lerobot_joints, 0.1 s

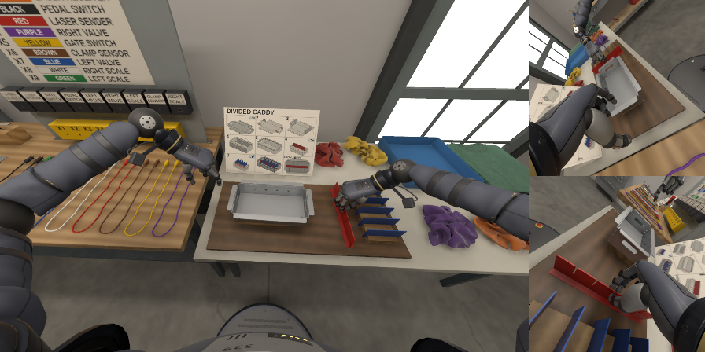R joints 72 60 -95 81 129 -59 -87, 501 -289 822, 0 7 -100, 0 100 7, 8, tips 15 36 124, 24 57 126, 6 59 125, -10 40 66, -22 39 60. L joints 66 55 -62 99 107 -77 -53, 489 202 965, 0 0 -100, 4 100 0, 47, tips 15 -4 124, 15 -89 125, 7 -44 75, -10 -40 66, -21 -39 60. Torso joints 682. Base. Camera 130 2 1393, 68 2 -74, 3 -100 0
{"right_j1.pos": 71.8, "right_j2.pos": 60.0, "right_j3.pos": -94.6, "right_j4.pos": 81.3, "right_j5.pos": 128.5, "right_j6.pos": -59.1, "right_j7.pos": -87.5, "right_grip.pos": 8, "right_thumb_x.pos": 15.3, "right_thumb_y.pos": 35.8, "right_thumb_z.pos": 124.5, "right_index_x.pos": 23.7, "right_index_y.pos": 57.2, "right_index_z.pos": 125.6, "right_middle_x.pos": 6.3, "right_middle_y.pos": 59.3, "right_middle_z.pos": 125.2, "right_ring_x.pos": -10.0, "right_ring_y.pos": 40.0, "right_ring_z.pos": 66.1, "right_little_x.pos": -21.7, "right_little_y.pos": 39.1, "right_little_z.pos": 59.9, "left_j1.pos": 66.5, "left_j2.pos": 55.1, "left_j3.pos": -62.0, "left_j4.pos": 99.3, "left_j5.pos": 107.2, "left_j6.pos": -77.4, "left_j7.pos": -52.9, "left_grip.pos": 49, "left_thumb_x.pos": 15.1, "left_thumb_y.pos": -4.1, "left_thumb_z.pos": 124.1, "left_index_x.pos": 15.1, "left_index_y.pos": -89.0, "left_index_z.pos": 125.2, "left_middle_x.pos": 6.5, "left_middle_y.pos": -43.8, "left_middle_z.pos": 74.8, "left_ring_x.pos": -9.6, "left_ring_y.pos": -40.3, "left_ring_z.pos": 65.9, "left_little_x.pos": -21.4, "left_little_y.pos": -39.2, "left_little_z.pos": 59.7, "t1.pos": 682.4, "forward.pos": 0.0, "left.pos": 0.0, "turn_left.pos": 0.0}

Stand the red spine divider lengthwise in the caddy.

{"right_j1.pos": 71.8, "right_j2.pos": 60.0, "right_j3.pos": -94.6, "right_j4.pos": 81.4, "right_j5.pos": 128.5, "right_j6.pos": -59.1, "right_j7.pos": -87.5, "right_grip.pos": 0, "right_thumb_x.pos": 15.3, "right_thumb_y.pos": 40.8, "right_thumb_z.pos": 124.5, "right_index_x.pos": 23.7, "right_index_y.pos": 51.2, "right_index_z.pos": 125.6, "right_middle_x.pos": 6.3, "right_middle_y.pos": 54.3, "right_middle_z.pos": 125.2, "right_ring_x.pos": -10.0, "right_ring_y.pos": 40.1, "right_ring_z.pos": 66.2, "right_little_x.pos": -21.5, "right_little_y.pos": 39.1, "right_little_z.pos": 60.0, "left_j1.pos": 66.5, "left_j2.pos": 55.1, "left_j3.pos": -62.0, "left_j4.pos": 99.2, "left_j5.pos": 107.2, "left_j6.pos": -77.4, "left_j7.pos": -53.0, "left_grip.pos": 49, "left_thumb_x.pos": 15.1, "left_thumb_y.pos": -3.9, "left_thumb_z.pos": 124.1, "left_index_x.pos": 15.1, "left_index_y.pos": -89.1, "left_index_z.pos": 125.2, "left_middle_x.pos": 6.5, "left_middle_y.pos": -43.8, "left_middle_z.pos": 74.7, "left_ring_x.pos": -9.7, "left_ring_y.pos": -40.3, "left_ring_z.pos": 66.0, "left_little_x.pos": -21.2, "left_little_y.pos": -39.4, "left_little_z.pos": 59.4, "t1.pos": 682.4, "forward.pos": 0.0, "left.pos": 0.0, "turn_left.pos": 0.0}
